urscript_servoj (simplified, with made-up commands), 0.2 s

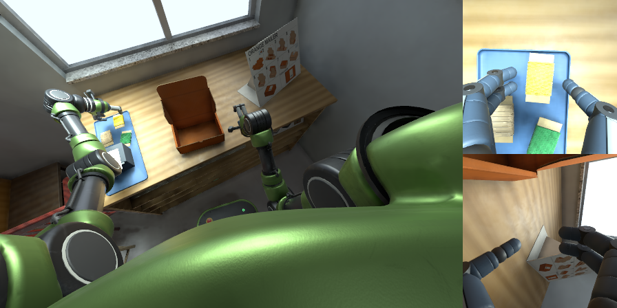R joints -5 -7 135 -1 -105 2, 535 -183 909, 89 5 -45, 45 3 89, 48, tips 0 -33 129, 12 32 131, -12 32 131. L joints 24 48 51 42 -89 67, 773 435 850, 40 9 -91, 12 -99 -4, 65, tips 0 42 145, 12 -41 147, -12 -40 147. Torso joints 525. Base. Camera 91 -16 1508, 39 -12 -91, -29 -96 0
right: servoj([-0.0939, -0.1146, 2.3575, -0.0153, -1.8363, 0.0262])
right: rq_move(158)
right: set_thumb([0.000, -0.033, 0.129])
right: set_index([0.012, 0.032, 0.131])
right: set_middle([-0.012, 0.032, 0.131])
left: servoj([0.4185, 0.8385, 0.8830, 0.7411, -1.5580, 1.1675])
left: rq_move(123)
left: set_thumb([0.000, 0.042, 0.145])
left: set_index([0.012, -0.041, 0.147])
left: set_middle([-0.012, -0.040, 0.147])
set_torso([0.525])
set_base([0.000, 0.000, 0.0000])

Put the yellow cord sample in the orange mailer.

right: servoj([-0.0942, -0.1096, 2.3632, -0.0155, -1.8473, 0.0262])
right: rq_move(159)
left: servoj([0.4175, 0.8356, 0.8986, 0.7408, -1.5663, 1.1758])
left: rq_move(121)
left: set_thumb([0.000, 0.043, 0.146])
left: set_middle([-0.012, -0.041, 0.147])
set_torso([0.518])
